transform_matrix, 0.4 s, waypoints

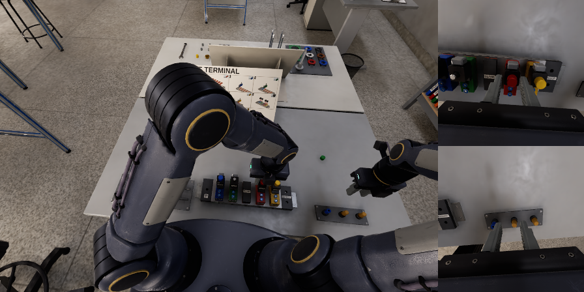R 302 -416 133, 0 0 -100, -1 -100 0, 32. L 322 -121 102, -1 0 -100, -1 -100 0, 32. Base. Head 6 57. Camera 42 5 737, 54 5 -84, 10 -100 0
right matrix: 1.000 -0.007 -0.004 0.302 -0.007 -1.000 -0.004 -0.416 -0.004 0.004 -1.000 0.133; gripper: 0.032
left matrix: 1.000 -0.006 -0.005 0.322 -0.006 -1.000 0.004 -0.121 -0.005 -0.004 -1.000 0.102; gripper: 0.032
base: 0.000 0.000 0.000
head: 0.098 0.990

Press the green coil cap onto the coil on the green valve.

right matrix: 1.000 -0.007 -0.005 0.318 -0.007 -1.000 -0.004 -0.416 -0.005 0.004 -1.000 0.128
left matrix: 1.000 -0.005 -0.005 0.322 -0.005 -1.000 0.004 -0.120 -0.005 -0.004 -1.000 0.117
